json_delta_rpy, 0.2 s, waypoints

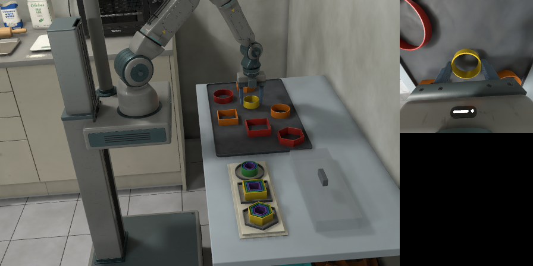R 498 187 36, -1 -1 -100, 100 0 -1, 66. Base. Camera 255 -1524 949, 1 85 -52, 100 -5 -6

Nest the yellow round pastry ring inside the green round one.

{"arm": {"position": {"x": -5.1, "y": -28.4, "z": 52.7}, "rotation": {"roll": -0.1, "pitch": -0.1, "yaw": 0.5}, "grip": 0.56}, "base": {"forward": 0.0, "left": 0.0, "turn_left": -0.1}}
